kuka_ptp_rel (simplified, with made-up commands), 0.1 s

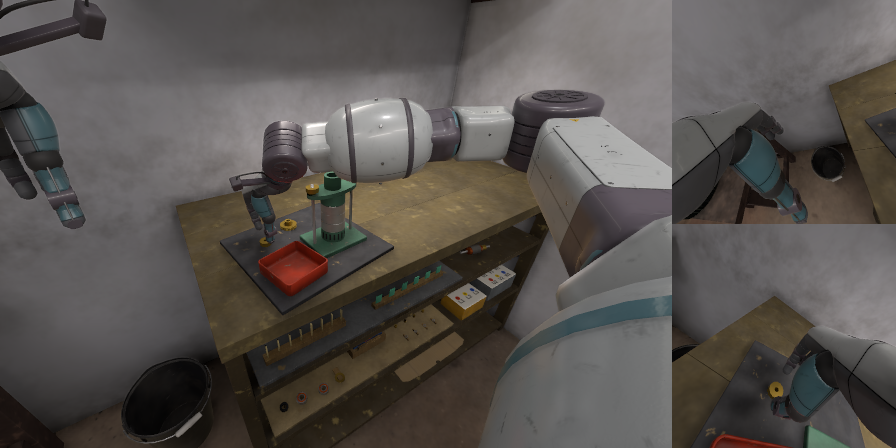R joints -34 106 66 113 60 -64 64, 742 -433 59, 0 0 -100, 96 -28 0, 28, tips 21 25 153, 22 92 155, 9 55 89. L joints 141 20 -80 103 70 -97 80, 722 -110 282, 0 0 -100, -100 0 0, 119, tips 22 14 152, 30 -130 154, 6 -130 154. Torso joints 278. Camera 234 -71 448, 52 -67 -53, -79 -61 0

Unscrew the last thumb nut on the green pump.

R: PTP_REL {A1 1.96, A2 0.11, A3 0.45, A4 -0.23, A5 1.91, A6 -1.60, A7 -1.25}
R: GRIP(27.5)
